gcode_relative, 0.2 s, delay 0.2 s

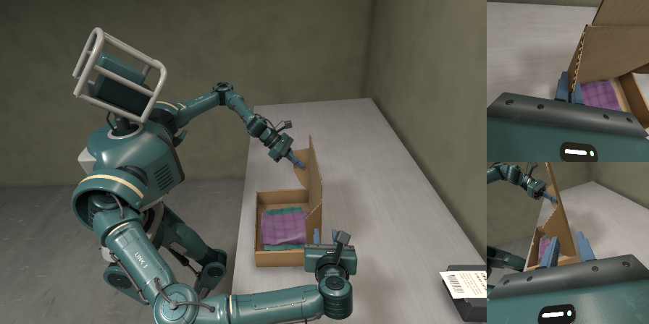R 577 -205 226, 6 97 -24, 100 -7 -2, 34. L 547 161 193, 73 -26 -64, -35 -94 -2, 2. Base. Camera 472 -742 828, -12 82 -56, 99 7 -11

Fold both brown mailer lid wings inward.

T1 G91 G1 X0.1 Y0.5 Z-0.4 A0.3 B0.1 C0.0 S33.6
T2 G91 G1 X0.0 Y0.0 Z0.0 A0.0 B0.0 C0.0 S0.0
